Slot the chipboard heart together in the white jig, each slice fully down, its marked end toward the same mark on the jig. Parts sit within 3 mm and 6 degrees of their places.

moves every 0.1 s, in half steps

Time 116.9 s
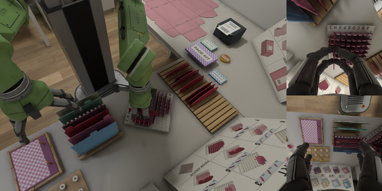C559 R442606292500600500579500562126t518426647i518574647m482574647r482426647e416558364 L506636315510599498521500598000t518505645i518494646m482494645r482505645e492561392

L501502504498500501500
L501502504498500501500
hold
hold
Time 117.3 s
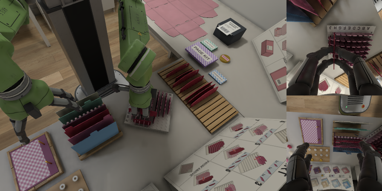C559 R442606293500600500579500562126t518426647i518574647m482574647r482426647e416558364 L506636315510599497521501598000t518505645i518494646m482494645r482505645e492561393

L501498502
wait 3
L501498504
hold
L501498504
hold
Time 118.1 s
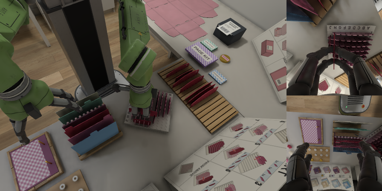C559 R442606292500600500579500562126t518426647i518574647m482574647r482426647e416558364 L506636315510599497521501598000t518505645i518494646m482494645r482505645e492561393

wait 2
L501502504498500501500
L501504504
L501508504
L501508504
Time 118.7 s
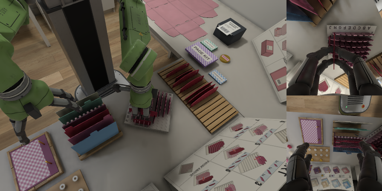C559 R442606293500600500579500562126t518426647i518574647m482574647r482426647e416558364 L506637315509600496521502598000t518505645i518494646m482494645r482505645e492562393

L501510504
L500510503
L500510503
L500508503
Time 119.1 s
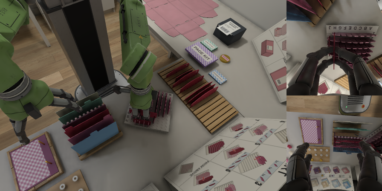C559 R442606292500600500579500562126t518426647i518574647m482574647r482426647e416558364 L506640315509600497521501598000t518505645i518494646m482494645r482505645e492562393

L500510503i500544462m500541467
L500510503
L500510503
L500510503
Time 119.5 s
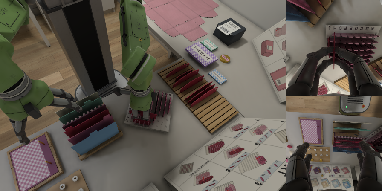C559 R442606293500600500579500562126t518426647i518574647m482574647r482426647e416558364 L506642315509600497521501598000t518505645i518494646m482494645r482505645e492563392

L500510503
L500510503
L501508504
L501510504
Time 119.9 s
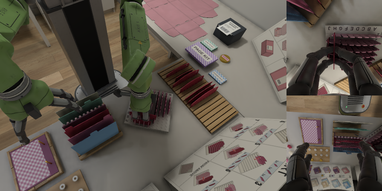C559 R442606293500600500579500562126t518426647i518574647m482574647r482426647e416558364 L506645315509600497521501598000t518505645i518494646m482494645r482505645e492563392

L500512503
L500510503
L500508503
L500510503
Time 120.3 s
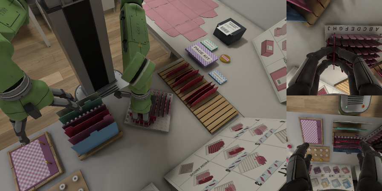C559 R442606293500600500579500562126t518426647i518574647m482574647r482426647e416558364 L506647315509600497521501598000t518505645i518494646m482494645r482505645e492563391

L498514504
L498512504
L498508504
hold
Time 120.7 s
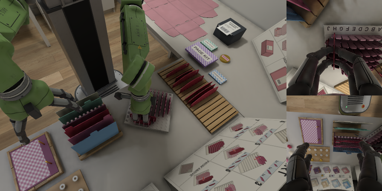C559 R442606292500600500579500562126t518426647i518574647m482574647r482426647e416558364 L506649315510599496521501598000t518505645i518494646m482494645r482505645e492564391

hold
hold
hold
Lt500484491i500526485m500524487r500477487
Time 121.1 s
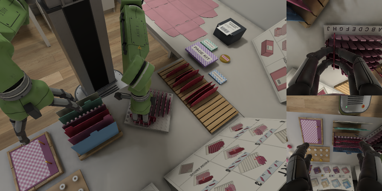C559 R442606293500600500579500562126t518426647i518574647m482574647r482426647e416558364 L506649315510599496521502598000t518505645i518494646m482494645r482505645e492564391

L498498504t501500500i500501500m500501500r500499500
L498496504t500501500i500499500m500499500r500501500
Lt500501500i500499500m500499500r500501500
L500496503t500501499i500499499m500499499r500501499
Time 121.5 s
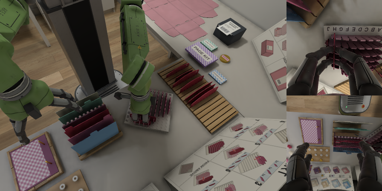C559 R442606292500600500579500562126t518426647i518574647m482574647r482426647e416558364 L506649315509599497521501598000t519508646i518491647m482492646r482508646e492564391

L500494503t500502499i500498499m500498499r500502499
L500492503t500506499i500494499m500494500r500506500
L501488502t500506501i500494500m500492501r500507501
L501484502m500495501
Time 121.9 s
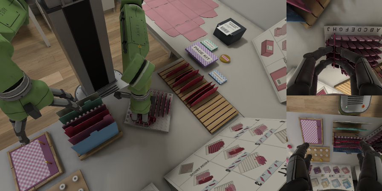C559 R442606293500600500579500562126t518426647i518574647m482574647r482426647e416558364 L506648315509600497521502598009t519513646i518487646m482487646r482512646e492563392

L501478504t500499501i500502501m500501501r500499501
L506470513500502500500t500497498i500506498m500506498r500494498
L515464524500506500500t500485493i500522490m500521490r500478490
L528464539500520500500t500499500i500501500m500502500r500498500
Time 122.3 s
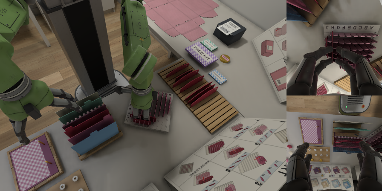C559 R442606292500600500579500562126t518426647i518574647m482574647r482426647e416558364 L507642317509600496523502597001t519509644i518493644m482492644r482507644e493564396

L538470554500538500500t500493498i500510496m500510496r500490496
L547482568500556500500t500504503i500494504m500495504r500505504
L553490578502568499500t500499500i500503500m500502500r500497500
L553494578502574499500t500503502i500495503m500496503r500505503e510530568
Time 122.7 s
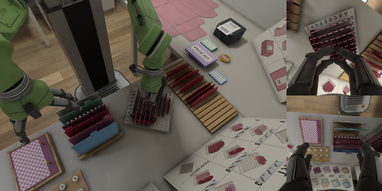C559 R442606293500600500579500562126t518426647i518574647m482574647r482426647e416558364 L517637331507599492558502582000t519509646i518493645m482492645r482508646e495570411

L551494572502578499500i500496501m500497501r500503501e509528560
L548496569502578499500r500504501e507522552
L546496566502578499500
L544498565502578499500
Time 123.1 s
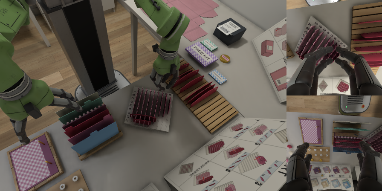C559 R442606293500600500579500562126t518426647i518574647m482574647r482426647e416558364 L527636345502599490593502537005t519511647i518489646m482489646r482511647e496575423

L546500563502578499500
L546504563502578499500
L546506566500578497500
L547506568499578498500
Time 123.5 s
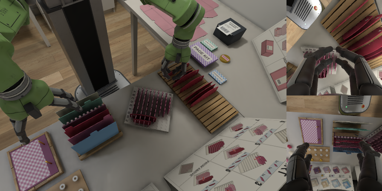C559 R442606293500600500579500562126t518426647i518574647m482574647r482426647e416558364 L537637359497599490598501479005t519511647i518489646m482489646r482511647e497577430

L548506569500578500500
L551506572502576499500
L552510574500570497500
L544520565500558497500
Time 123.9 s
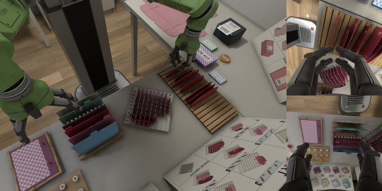C559 R442606293500600500579500562126t518426647i518574647m482574647r482426647e416558364 L548639374492599492572500430005t519511647i518489646m482489646r482511647e499579434

L533532551502544499500
L521536534502526499500
L513532518499510498500
L505520509
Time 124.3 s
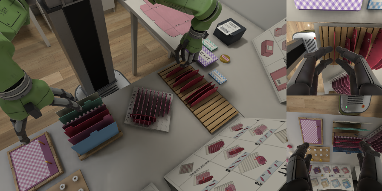C559 R442606293500600500579500562126t518426647i518574647m482574647r482426647e416558364 L553646382491599494555500416005t519511647i518489646m482489646r482511647e500581435

L500508503
L498502501
hold
L498500501
hold
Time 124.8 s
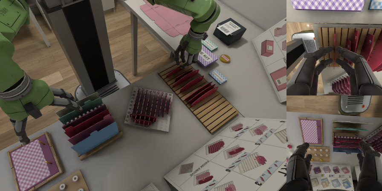C559 R442606293500600500579500562126t518426647i518574647m482574647r482426647e416558364 L553647382491599494555500416005t519511647i518489646m482489646r482511647e500582436

hold
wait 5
L497504500
L497510500
L500512500
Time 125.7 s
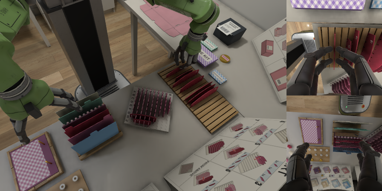C559 R442606293500600500579500562126t518426647i518574647m482574647r482426647e416558364 L553649382491599494555500416005t519511647i518489646m482489646r482511647e500582436

L500510500
L498510501
L496510501
L497508500
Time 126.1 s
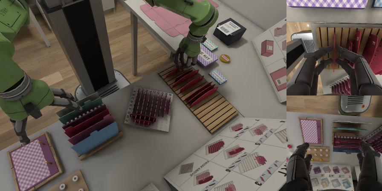C559 R442606293500600500579500562126t518426647i518574647m482574647r482426647e416558364 L553651382491599494555500416005t519511647i518489646m482489646r482511647e500582435

L498504501t500497500i500503500m500502500r500497500
Lt500495500i500505500m500505500r500495500
Lt500495500r500495500
Lt500496500i500505500m500505500r500495500
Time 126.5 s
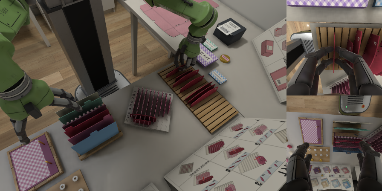C559 R442606293500600500579500562126t518426647i518574647m482574647r482426647e416558364 L553652382491599494555500416000t519507647i518491647m482491647r482508647e500582435

Lt500493497i500509496m500509496r500491496
Lt500481489i500527484m500527484r500473484
Lt500470479i500541468m500540469r500460468
L498500501t500468476i500544463m500543464r500457463
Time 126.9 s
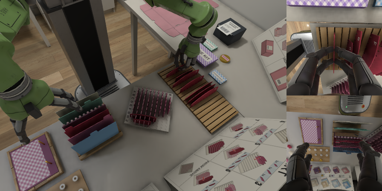C559 R442606293500600500579500562126t518426647i518574647m482574647r482426647e416558364 L553652382491599494555500416000t519505646i518493646m482494646r482505646e500582435

L498498501t500469477r500458465
L498484501i500543464m500542466
L498468501t500470478r500459466
L494452500
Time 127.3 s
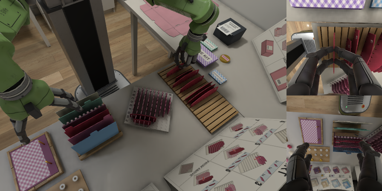C559 R442606293500600500579500562126t518426647i518574647m482574647r482426647e416558364 L553647382491599494555500416000t519504646i518493646m482494646r482505645e499582436

L489440493
L480434488
L470436481501496502500
L461454470501472502500
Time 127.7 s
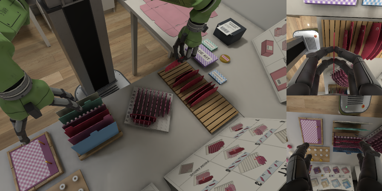C559 R442606293500600500579500562126t518426647i518574647m482574647r482426647e416558364 L548634378492599494558500419000t519504645i518493646m482494646r482505645e498579436

L455472462501444502500
L452484462501428502500
L456492464498422501500
L459494467498418501500
